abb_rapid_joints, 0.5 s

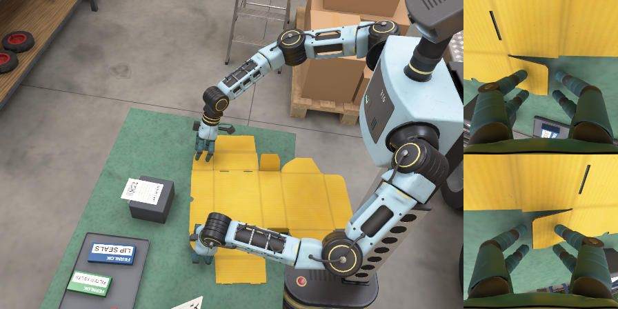R joints 72 16 -99 53 91 -52 -61, 606 -70 29, 17 26 -95, -14 96 24, 40, tips 19 -28 131, 19 28 131, -19 28 131, -19 -28 131. L joints 36 38 -36 71 58 -73 -74, 573 289 27, 22 -22 -95, -4 97 -23, 40, tips 19 28 131, 19 -28 131, -19 -28 131, -19 28 131. Torso joints 799. Base. Camera 511 811 1135, -1 -62 -78, -100 -6 6
T_ROB_R: MoveAbsJ [72.4,15.9,-98.9,52.7,91.0,-51.6,-60.9], vmax, fine, tool0;
T_ROB_R: g_MoveTo 40.1;
T_ROB_R: Set_thumb [18.9,-28.1,131.2];
T_ROB_R: Set_index [18.6,28.2,131.1];
T_ROB_R: Set_middle [-18.6,28.2,131.1];
T_ROB_R: Set_ring [-18.6,-28.1,131.2];
T_ROB_L: MoveAbsJ [36.0,37.5,-35.8,71.0,57.7,-72.8,-74.0], vmax, fine, tool0;
T_ROB_L: g_MoveTo 40.0;
T_ROB_L: Set_thumb [18.6,28.2,131.3];
T_ROB_L: Set_index [18.6,-27.9,131.4];
T_ROB_L: Set_middle [-18.6,-27.9,131.4];
T_ROB_L: Set_ring [-18.6,28.0,131.2];
Set_torso [799.2];
Set_base [0.0,0.0,0.0];

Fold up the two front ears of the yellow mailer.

T_ROB_R: MoveAbsJ [73.7,9.6,-102.6,49.7,85.7,-53.5,-52.8], vmax, fine, tool0;
T_ROB_R: g_MoveTo 40.4;
T_ROB_R: Set_thumb [19.0,-27.8,131.2];
T_ROB_R: Set_index [18.6,28.4,131.1];
T_ROB_R: Set_middle [-18.6,28.4,131.1];
T_ROB_R: Set_ring [-18.6,-28.4,131.1];
T_ROB_L: MoveAbsJ [38.0,34.4,-40.1,72.3,49.9,-74.7,-66.3], vmax, fine, tool0;
T_ROB_L: g_MoveTo 39.8;
T_ROB_L: Set_thumb [18.5,27.5,131.4];
T_ROB_L: Set_index [18.6,-28.1,131.4];
T_ROB_L: Set_middle [-18.6,-28.1,131.4];
T_ROB_L: Set_ring [-18.6,28.1,131.4];
